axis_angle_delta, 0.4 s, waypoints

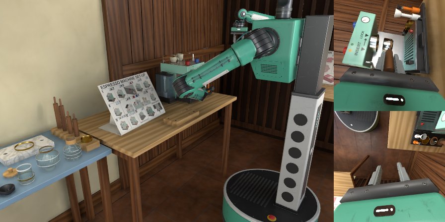R 455 -363 405, 1 0 -100, 96 27 1, 43. L 617 -47 139, 71 -71 0, 1 0 -100, 24. Base. Camera -387 1461 628, 60 -72 -35, -77 -64 -2

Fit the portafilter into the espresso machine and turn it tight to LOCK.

right position: 0.0 0.0 0.1
left position: 1.5 -0.8 1.3; rotation: -0.66 -0.73 0.15 0.5; gripper: 0.0
base: 0.0 0.0 0.0
